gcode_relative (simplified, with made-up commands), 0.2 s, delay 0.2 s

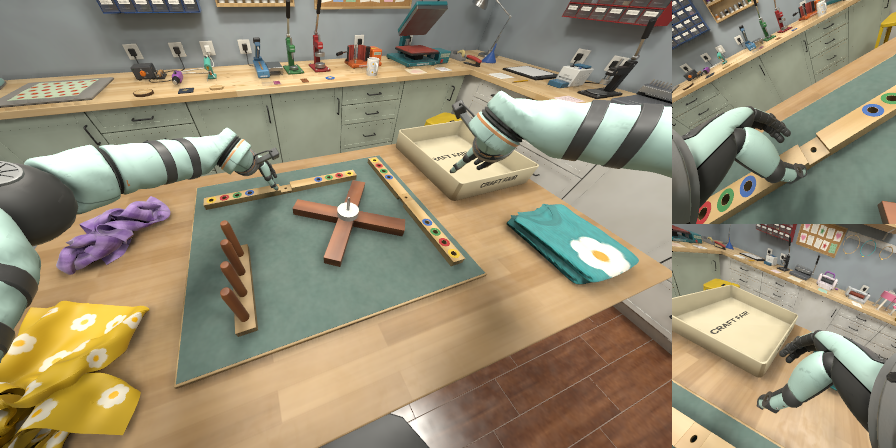R 609 -357 164, 45 12 -89, 26 -97 0, 59, tips 13 3 105, 20 75 105, 5 76 105. L 729 127 54, 9 -36 -93, -97 -25 1, 43, tips 13 -11 104, 20 -67 105, 6 -67 105. Base. Head -5 37. Camera 177 -8 456, 68 -6 -73, -8 -100 1

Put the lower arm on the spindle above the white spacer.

T1 G91 G1 X-0.7 Y0.4 Z0.2 A0.0 B0.0 C0.0 S59.9
T2 G91 G1 X0.0 Y0.0 Z0.0 A0.0 B0.0 C0.0 S43.0
